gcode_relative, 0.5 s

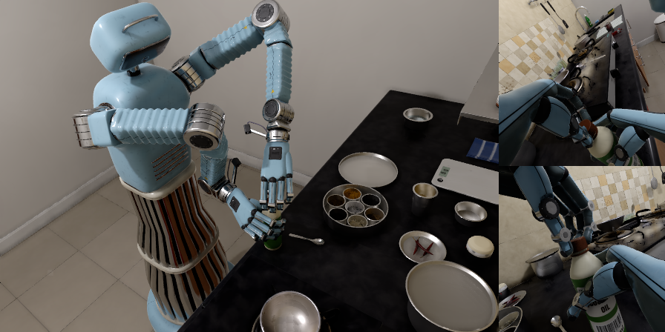R 486 32 940, 62 61 -49, 74 -67 11, 33, tips 17 60 128, 24 108 127, 7 112 128, -11 121 123, -27 120 107. L 479 13 1028, -2 0 -100, -49 87 1, 21, tips 15 -71 128, 25 -109 127, 7 -109 127, -11 -105 122, -28 -107 106. Camera 935 -594 1730, -52 61 -60, 80 59 -10

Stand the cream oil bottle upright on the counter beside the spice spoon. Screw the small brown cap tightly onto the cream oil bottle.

T1 G91 G1 X0.0 Y0.1 Z0.0 A0.0 B0.0 C0.0 S18.1
T2 G91 G1 X1.6 Y2.2 Z-0.3 A0.0 B-0.6 C-40.0 S4.4
T2 M100 (middle) -0.9 1.3 -0.2
